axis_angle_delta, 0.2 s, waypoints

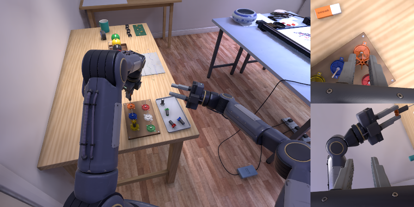R 580 211 219, -17 98 10, -36 3 -93, 29. L 567 441 107, 0 26 -97, 100 0 0, 21. Camera 46 36 722, 62 30 -73, 44 -90 0

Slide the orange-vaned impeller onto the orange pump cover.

right position: 0.0 0.0 0.0; rotation: 0.39 -0.81 0.43 0.1
left position: 0.0 0.0 -0.7; rotation: 0.41 -0.61 -0.67 0.3; gripper: 0.0
